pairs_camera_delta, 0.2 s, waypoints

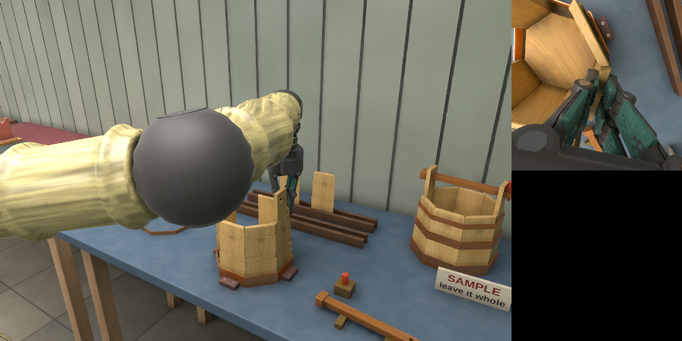R 67 81 891, 3 93 36, 98 -10 18, 8. Camera 563, -3 -93 -37

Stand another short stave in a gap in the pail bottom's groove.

position x=-1 y=+9 z=+4 rotation rx=+0.0 ry=+0.3 rz=+0.7 grip=-8
